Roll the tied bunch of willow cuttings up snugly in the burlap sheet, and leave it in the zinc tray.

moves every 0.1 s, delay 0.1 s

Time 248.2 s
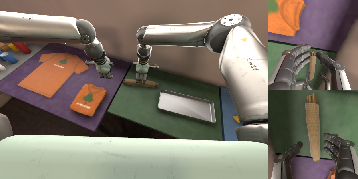C559 R515641360500600500488500401059t500461645i523538646m500538647r477538647e569540318 L463622356504596528512472595015t500517645i523484647m500484647r477484647e398526306

hold
R501516499t500498500i500502500m500502500r500502500
R501531499
R501534498
R500527499501499500500
R501515498
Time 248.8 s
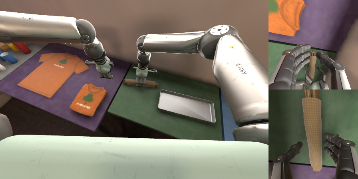C559 R515653360500600499488499401062t500459645i523539646m500540647r477539647e568546319 L463622356504596528512472595015t500517645i523484647m500484647r477484647e398526306

hold
R501499499
R500499499
Rt500502500i500498500m500498500r500498500
Rt500505500i500495500m500495500r500495500
Rt500509500i500492500m500491500r500491500
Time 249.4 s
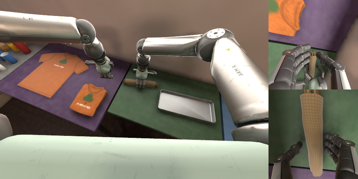C559 R515655360500600500488500401061t500460645i523539646m500539647r477538647e567549319 L463622356504596528512472595015t500517645i523484647m500484647r477484647e398526306

Rt500511500i500489500m500489500r500489500
Rt500512500i500488500m500489500r500489500
Rt500512500i500488500m500488500r500488500
Rt500506499i500496500m500496500r500496500
Rt500510497i500496499m500495499r500495499
